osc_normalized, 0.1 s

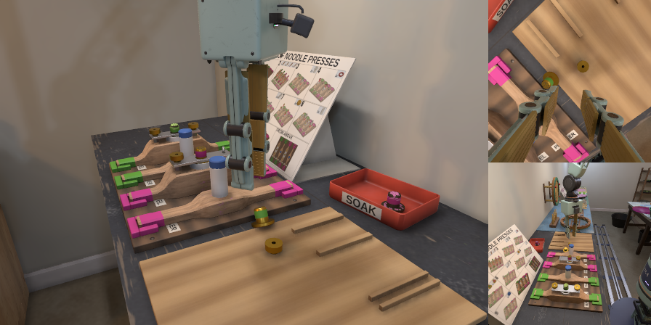R 608 -250 124, -1 1 -100, -74 -67 0, 41. Camera 398 -697 329, 38 85 -37, 90 -42 -3

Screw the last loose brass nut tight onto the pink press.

[0.022, -0.071, -0.059, 0.000, 0.004, 0.210, 0.54]
